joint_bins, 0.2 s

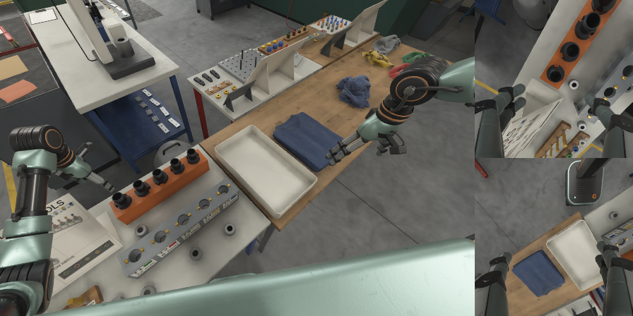R joints -17 117 123 -77 61 123, 394 -395 421, 0 0 -100, 0 100 0, 126, tips 0 -75 146, 12 74 147, -12 74 147. L joints 20 30 92 30 -109 62, 507 409 278, 3 0 -100, -49 -87 -2, 92, tips 0 57 146, 12 -52 147, -12 -52 147. Torso joints 924. Base. Camera 125 -12 875, 56 -9 -82, -16 -99 0

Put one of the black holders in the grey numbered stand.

128 128 128 128 128 128 255 128 128 128 128 128 128 128 128 128 126 121 117 120 138 123 157 128 124 128 128 131 128 128 131 128 128 128 128 128
